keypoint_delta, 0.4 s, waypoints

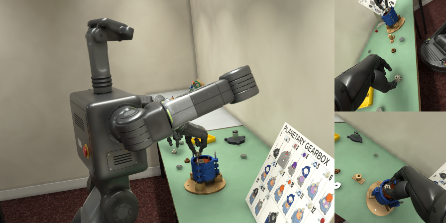R 56 487 1275, -1 98 20, 97 -4 24, 1, tips 15 36 124, 16 60 126, 6 44 67, -10 41 60, -22 41 54. L -39 580 1635, 3 100 -4, -60 5 80, 20, tips 15 -23 124, 15 -71 126, 6 -44 74, -10 -41 66, -21 -39 59. Base. Camera 628, -3 24 97, 99 12 0

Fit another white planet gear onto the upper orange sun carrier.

R500511500504500502495500499t500504499i501495498m500500500r500500499l501500499 L500500500497500503503500496t500499500i500501500m500500499r500500499l501500500 B500500500
